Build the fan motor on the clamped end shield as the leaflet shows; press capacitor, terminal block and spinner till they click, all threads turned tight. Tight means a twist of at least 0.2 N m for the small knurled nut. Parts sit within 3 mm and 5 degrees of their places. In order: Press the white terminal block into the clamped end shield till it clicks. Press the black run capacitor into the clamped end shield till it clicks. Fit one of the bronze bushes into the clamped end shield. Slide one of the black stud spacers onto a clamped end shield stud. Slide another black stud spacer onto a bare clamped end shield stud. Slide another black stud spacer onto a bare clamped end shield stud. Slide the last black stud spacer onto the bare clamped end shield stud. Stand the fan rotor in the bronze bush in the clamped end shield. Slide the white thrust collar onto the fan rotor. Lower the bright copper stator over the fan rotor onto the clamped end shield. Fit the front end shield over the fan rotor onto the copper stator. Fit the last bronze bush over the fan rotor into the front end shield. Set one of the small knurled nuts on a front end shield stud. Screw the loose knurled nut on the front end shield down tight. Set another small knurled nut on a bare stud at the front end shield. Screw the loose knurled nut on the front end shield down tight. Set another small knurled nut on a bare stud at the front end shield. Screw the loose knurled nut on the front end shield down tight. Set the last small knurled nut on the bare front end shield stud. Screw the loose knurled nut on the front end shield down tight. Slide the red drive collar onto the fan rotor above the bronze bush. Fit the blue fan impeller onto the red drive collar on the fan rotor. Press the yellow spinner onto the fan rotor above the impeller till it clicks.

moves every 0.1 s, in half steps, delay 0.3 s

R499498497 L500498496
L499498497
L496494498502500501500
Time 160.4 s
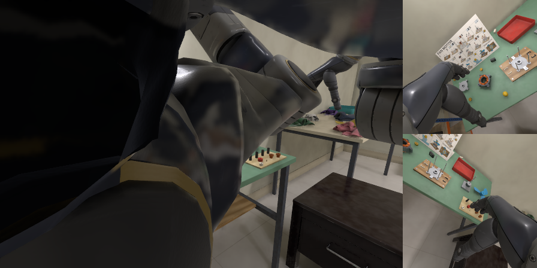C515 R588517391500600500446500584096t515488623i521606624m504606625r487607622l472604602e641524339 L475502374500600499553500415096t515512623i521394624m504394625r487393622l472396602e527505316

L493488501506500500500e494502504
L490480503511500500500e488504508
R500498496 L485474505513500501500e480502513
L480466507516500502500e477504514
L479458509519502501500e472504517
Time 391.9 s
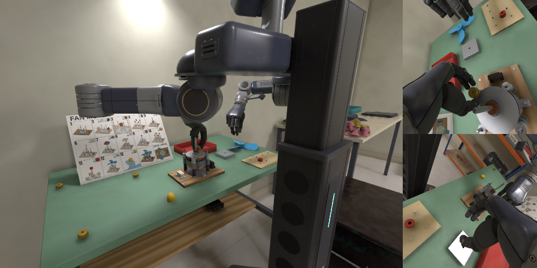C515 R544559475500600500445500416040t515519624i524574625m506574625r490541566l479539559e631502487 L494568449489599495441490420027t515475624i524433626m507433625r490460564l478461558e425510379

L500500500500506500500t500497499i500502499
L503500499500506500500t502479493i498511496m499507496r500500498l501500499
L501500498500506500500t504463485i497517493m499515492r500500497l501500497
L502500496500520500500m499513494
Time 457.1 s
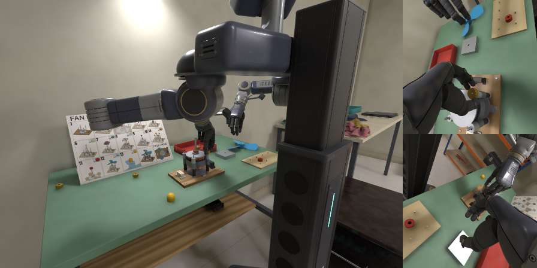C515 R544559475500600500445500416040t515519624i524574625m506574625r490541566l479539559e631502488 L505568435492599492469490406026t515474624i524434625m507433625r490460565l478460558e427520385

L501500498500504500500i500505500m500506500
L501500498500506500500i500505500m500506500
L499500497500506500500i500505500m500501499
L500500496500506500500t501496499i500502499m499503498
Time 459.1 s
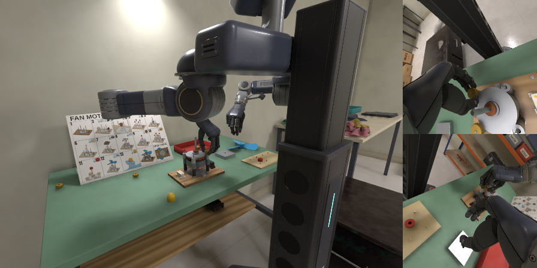C515 R544559475500600500445500416040t515519624i524574625m506574625r490541566l479539559e631502488 L505568434496599511425490565016t516472624i524440625m506441625r490458556l478458551e432514399

hold
L500500500501500503500
Lt498489497i499507498m500506498
L500500500502496501500t500497499i500502499m500502499
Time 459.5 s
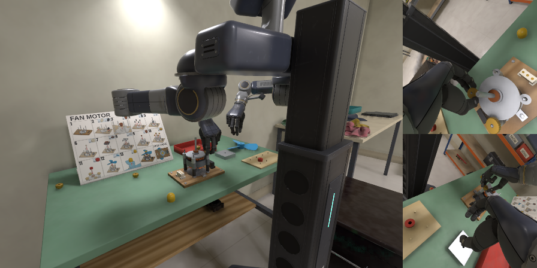C515 R544559475500600500445500416040t515519624i524574625m506574625r490541566l479539559e631502488 L504568434502599511458490590016t516472624i524440625m506441625r490457556l478458551e436514408

L502498501502482501500t500501500i500499500m500499500
L504492502502446501500t500502500i499498500m500498500e479498466
L506490502502412501500t500504500i499497500m500497500e468496442
L503494503500400500500t500504500i500497500m500497500e464492429
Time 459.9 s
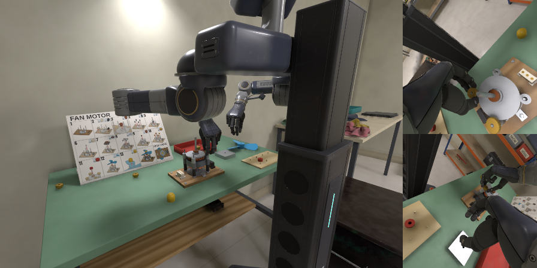C515 R544559475500600500445500416040t515519624i524574625m506574625r490541566l479539559e631502487 L504568434501599511457490590017t516472624i524440626m506440625r490457556l478458551e436514408

L502498505500398500500t500502500
L501498503500398500500t500499500e472486426
L498498499501400498500t500498500i500498500m500496500r500501502l500501501
L496500498503402499500r500502504l500502504e484464433
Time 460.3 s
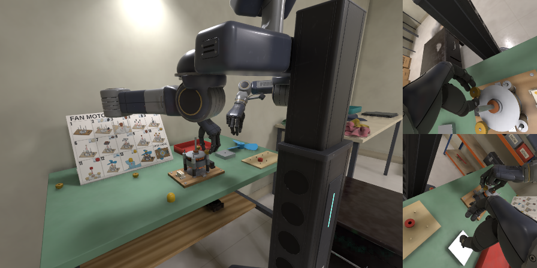C515 R544559475500600500445500416040t515519624i524574625m506574625r490541566l479539559e631503487 L505567435494599510416489553025t516476624i524435626m506437626r490457556l478458551e431513397

L498500499503404499500r500503505l500501503
L498504499501412498500r500501506l501501505
L499510497498418499500t499500501e499480491
L501508498500438500500r500499503l500500503e496510500
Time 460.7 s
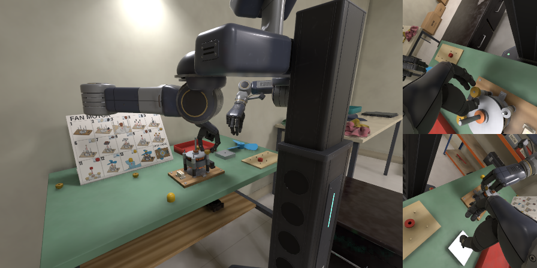C515 R544559475500600500445500416040t515519624i524574625m506574625r490541566l479539559e631503487 L504567435488599503403489480026t516475624i524433626m506433626r490458558l478459552e426507382

L503502499503472499500t499500500r500500502l500500502
hold
L499500497500498500500r500501501
L501500498r500501501l501500501
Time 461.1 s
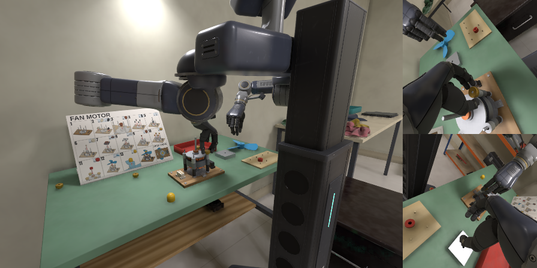C515 R544559475500600500445500416040t515519624i524574625m506574625r490541566l479539559e631502488 L504568435488599496430489429027t515475625i524433626m506432626r490459564l479460557e425503379

hold
hold
hold
L501500498500504500500t500492500i500507500m500509500
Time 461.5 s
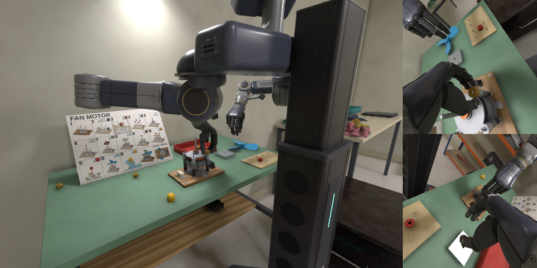C515 R544559475500600500445500416040t515519624i524574625m506574625r490541566l479539559e631502488 L504569435489599496433490427027t515475624i524433626m506432626r490460565l479460559e425504379

L501500498500506500500t500489500m500511500
L500500500500506500500t500499500i500507499m500506499
L500500500500506500500t501492498i499505498m500503498
L501500498500506500500t503474490i497513495m500509494r500499498l500500498
L501498498500510500500t504466486i497517494m499514493r500500497
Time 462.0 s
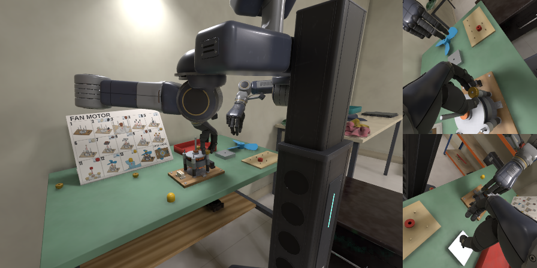C515 R544559475500600500445500416040t515519624i524574625m506574625r490541566l479539559e631502488 L504569435489599496431489429019t514472625i524437626m506439626r490460566l479460559e425504379

L503498497500528500500m499512494r500500497l500500497
L506498496500550500500t505466485i497519493m499512494r500500497
L507498494500560500500t505463482i495521491m500510495r500500497l501499498
L507498494500564500500t506460479i495524489m500512493r500500497l501499498
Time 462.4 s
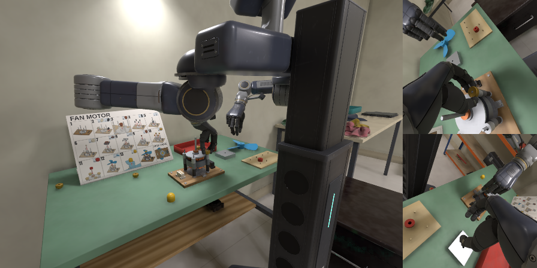C515 R544559475500600500445500416040t515519624i524574625m506574625r490541566l479539559e631502488 L504569435489599497427489433014t514470624i524438625m506443624r490460564l479460558e425504378

L506498491500564500500t507458478i495525489m500512494r500500497l500499498
L506498491500564500500i499527488l500500498e508522533
L505498487499564502500m500509495r500499497l500500498e508510538
L504498484499564502500t505460478i495526488m500507496l500499498
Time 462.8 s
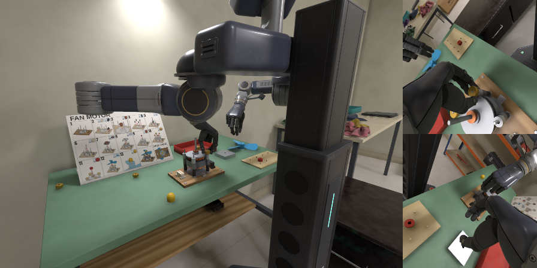C515 R544559475500600500445500416040t515519624i524574625m506574625r490541566l479539559e631502487 L504569435488599502406489468012t514468624i520437626m505447622r490460561l479460555e425509380

L502498484499564502500t506464482i493523490m500506497
L498498484497564501500t507467484i493522491m500505498r499499499l500499499
L496498483497564501500t507469486i495522491m500504498e518504546
L496498483499564502500t505470487m500503499r500498499l500500499e520496547
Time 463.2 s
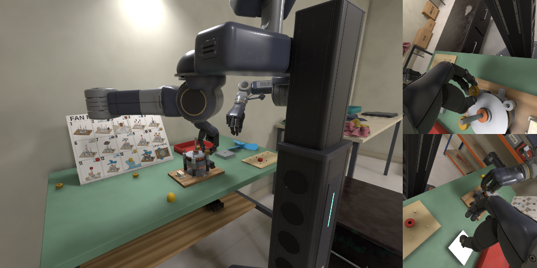C515 R544559475500600500445500416040t515519624i524574625m506574625r490541566l479539559e631502487 L505569436490599508402489514009t513467624i527438626m506448622r490459557l479459552e427513387

L492500482498564504500t504471487i498523491m500501499e519496544
L490500483498566504500i498522491e521494545
L487500484498566504500t503472488m500499500e523496544
L484498485498560504500e523492539
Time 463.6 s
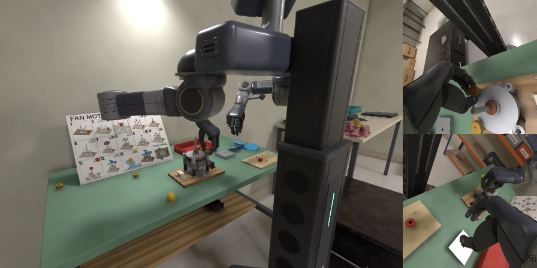C515 R545559476500600500445500416040t515519624i524574625m506574625r490541566l479539559e631502487 L505569435495599511418490557010t515468624i523436626m506449622r490458556l478458551e431515397

L484498485498538504500t503471488m500501500
L484500487498516504500t504471487i495519493m500506496
hold
hold
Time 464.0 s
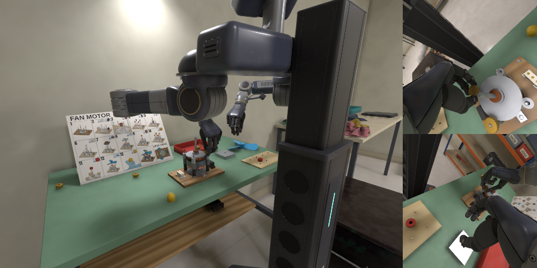C515 R545559475500600500445500416040t515519624i524574625m506574625r490541566l479539559e631502488 L505569435501599513452489587010t515467624i526437626m505448622r490457556l478458551e436514406

L489498489498492504500t503477491i497515495m500504497
L495498491498484504500t501492498i500505499m500502499
L495498491499486502500t500501500i501499500m500499500
L495498491499486502500t500502500i500498500m500498500
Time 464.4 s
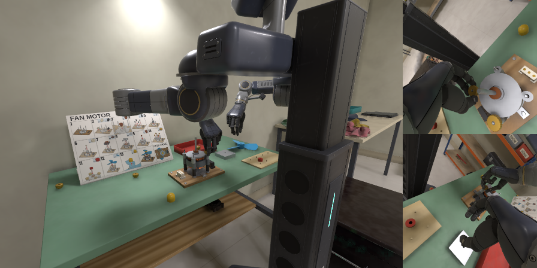C515 R545559475500600500445500416040t515519624i524574625m506574625r490541566l479539559e631502488 L505569435502599513457489590010t515467624i524436626m505449622r490457556l478458551e436514407

L496492494499456502500t500503500i500497500m500497500e482498469
L498486495499422502500t501503500i500496500m500495501e469490444
L499490497500406500500t501505500i500496500m501488502r500502504l500502504e467488433
L499496502500402500500t501505500i499499499m501486502r500501504l500501503e470494430
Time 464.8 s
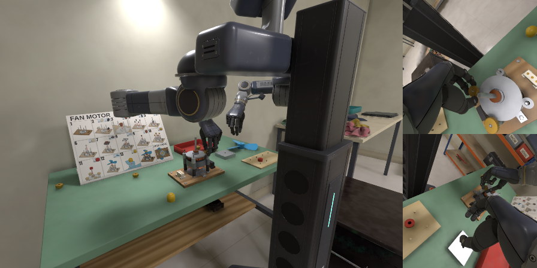C515 R544559475500600500445500416040t515519624i524574625m506574625r490541566l479539559e630502488 L505569435500599512447489584014t515470624i525435626m505448622r490457556l478458551e435515406

L499498502500400500500t500502500r500502507l501502506
L499498502500402500500t500499500m501496500e477476430
L499498502501404498500m501501500r499500503l500500503
L498500499501404498500r500500502l500500502e492454451
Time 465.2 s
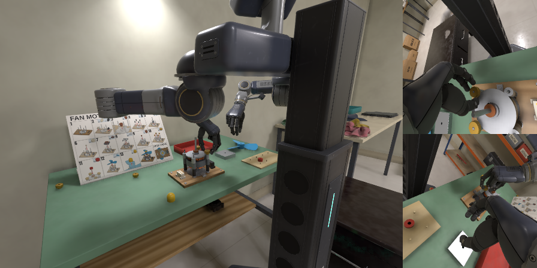C515 R544558475500600500445500416040t515519624i524574625m506574625r490541566l479539559e631502487 L505567435491599509407489535027t515475624i525431626m506435624r490459559l478460553e429513393

L497504497500410500500r500500502l500500502
L497510497500416500500e499480487
L501508498501440498500r500500501e496516494
L503502499503474499500i500501500
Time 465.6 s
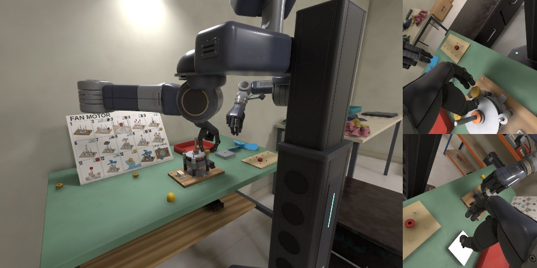C515 R544559475500600500445500416040t515519624i524574625m506574625r490541566l479539559e631502487 L504567436488599501408489463028t515474624i524432625m507432625r490459564l478460558e425505380

L500500500502494501500
L501500498
L501498498500500500500i500501500
Lt500491500i500509500m500508500
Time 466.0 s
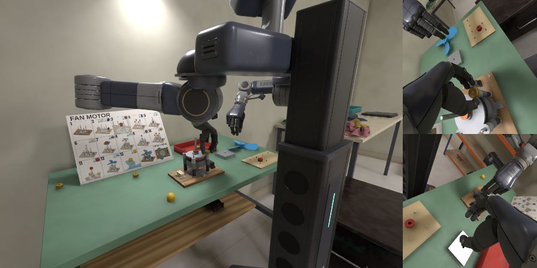C515 R544559475500600500445500416040t515519624i524574625m506574625r490541566l479539559e631502488 L504569435489599496432489428028t515475624i524432625m507432625r490459565l478461559e425504379

L499500497500502500500t500495499i500502499m499502499
L499500497500504500500t502481494i499507497m499507497r500500498l501500498
L500500500500506500500t504468486i497513494m499511494r500500497
L502498501500506500500t505461480i497520492m499516492l501500497
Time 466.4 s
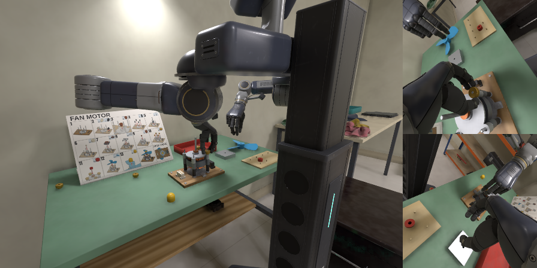C515 R544559475500600500445500416040t515519624i524574625m506574625r490541566l479539559e631503488 L504569435489599496432489428021t515473625i524437626m507436625r490459565l478461559e425504379

L504498502500506500500m500511494r500500497
L506498500500520500500t507462481i496524491m500511496r500500497l500500498
L507496499500544500500l500500498
L508496497500558500500t508463481i496525490r500500497l500499498
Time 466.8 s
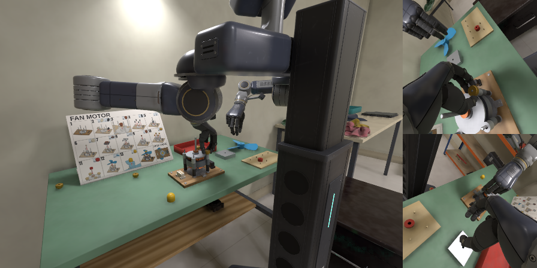C515 R544559475500600500445500416040t515519624i524574625m506574625r490541566l479539559e631503488 L503569435488599496429489430012t513467622i524436624m505444621r490459563l479461557e425505378

L509498495500562500500t507462480l500499498
L509498493501564498500
L510498491500564500500t503462480i500527489m500505497r500499498l500499498e505522530
L509498489500564500500e510514539
